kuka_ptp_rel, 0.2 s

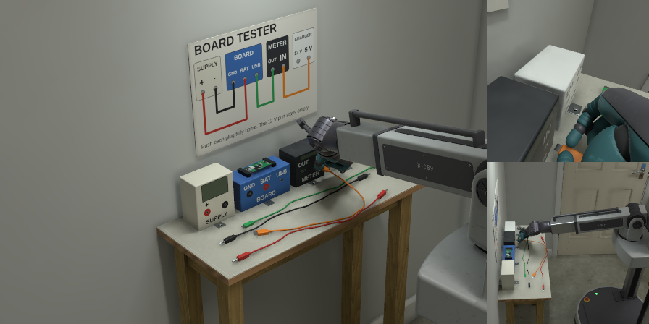R joints 10 77 126 -40 -54 111, 731 -211 38, 47 2 -88, -7 -100 -5, 0, tips 18 36 105, 19 56 103, 7 32 70, -7 29 64, -17 31 57. Torso joints 699. Base. Camera -550 1185 1041, 67 -58 -46, -67 -74 -4

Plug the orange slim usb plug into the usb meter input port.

PTP_REL {A1 0.12, A2 -0.14, A3 -6.7, A4 -0.03, A5 0.18, A6 0.00}
SET_index({index_x -0.5, index_y 0.9, index_z 0.9})
